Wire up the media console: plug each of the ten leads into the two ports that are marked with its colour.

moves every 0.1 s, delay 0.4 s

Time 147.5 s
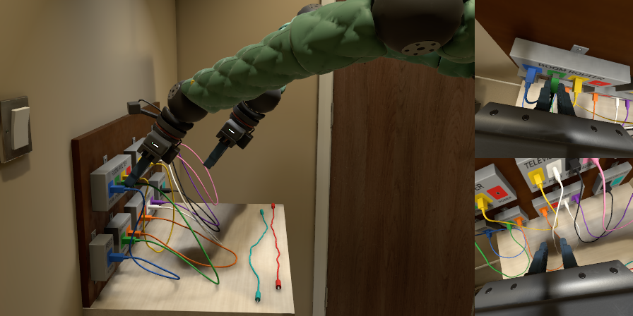C511 R483567563441580512520500598025e563476665 L442567519440580503505500600014e565484435

L492498501
L493498501500500502500
hold
hold
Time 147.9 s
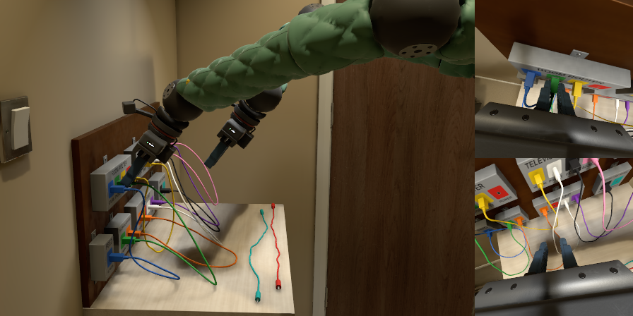C511 R483567563441580512520500598025e563476665 L441567519441581503505500600014e565485436

L497498501
L501498501500500502511
Le496502507
R502497501500501500500 L502499501
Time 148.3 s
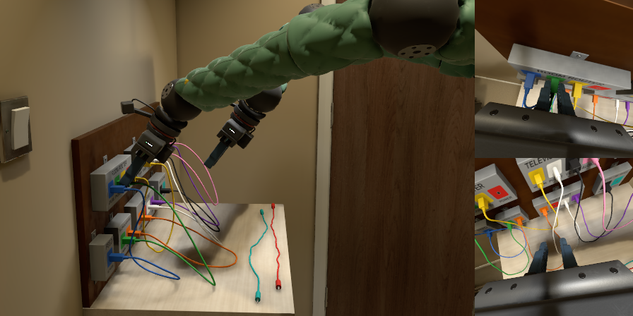C511 R483567563441580512520500598025e563477665 L441567519441581503505500600014e564485437

hold
L505496500
L509493500
R502499502 L515490500
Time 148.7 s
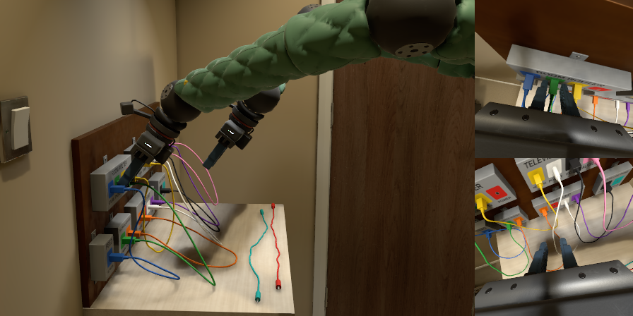C511 R482568563441580512520500598025e563476665 L440568519440580503506500600025e564484437

R502499504500501500500 L527485499500498500500
R504499507500503500500 L539482499500496500500e509490488
R509499514500509500500 L543485499500490500500
R514499523500514500500 L542490499500485500500
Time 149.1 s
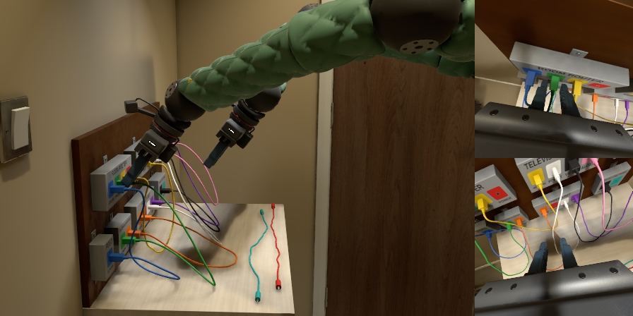C511 R483567563441580512521500598025e563476665 L444566518440580503505500600025e566482434

R516499528500517500500 L536497499499481500500
R515500530500518500500 L529500499499480499500e492498514
R516500530500518500500 L526503500500480499500e491498516
R516500529500518500500e501502503 L525503500500480500500
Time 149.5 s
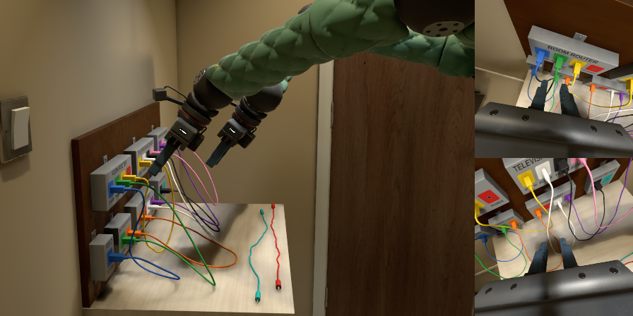C511 R485567567442580518529500596025e563476666 L458560518439580497495499600025e571478428

R517499528500518500500 L525504499500480500500
R517498528500518500500 L525503499500480500500
R517499528500518499500 L525503499500480500500
R517499529501518499500 L526503500499480499500e489504517
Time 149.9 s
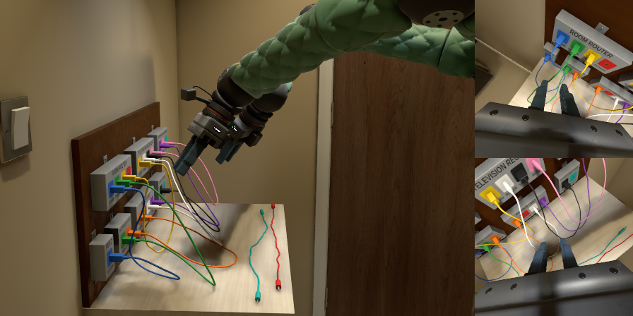C511 R492568581450580533556501583025e566475671 L472561517444580478463500593025e571474430

R516500528501517500500 L525503500499481499500e489504518
R516500528500518500500 L525502500500481500500e490505516
R517500528500518500500 L525503499500480500500e491507514
R517499528500518500497 L525502499500480500497e491508514
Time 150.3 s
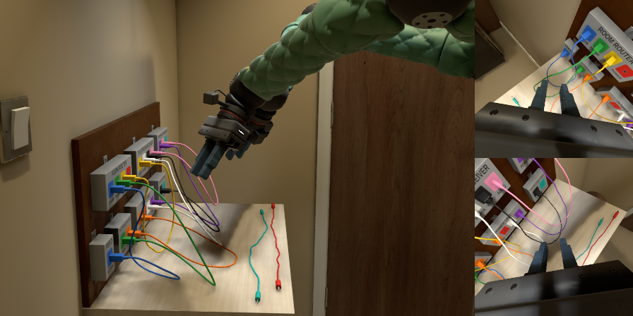C511 R498568592460580544574500567025e567475675 L481563516451580464440499580025e569475433

R517500528500518500500 L525503500500480500500e491510513
R517500528500518500500 L526503500500480500500e491511512
R517502527500517500500 L525505499500481500500e492512510
R517504527500517500500 L525508498500481499500e492513510
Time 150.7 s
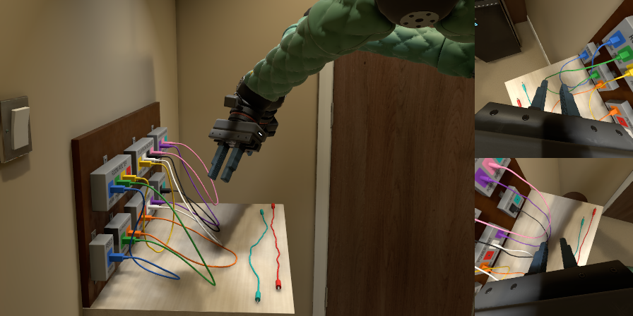C511 R505568604473580554589500545025e570476680 L492565516464580452419500559025e566475437

R518508528500518500500 L526513498500480499500
R516515527500517500500 L525519498500481500500
R513529524500514499500 L519532497500485500500
R509541519500510499500 L513543495500490500500e491530508
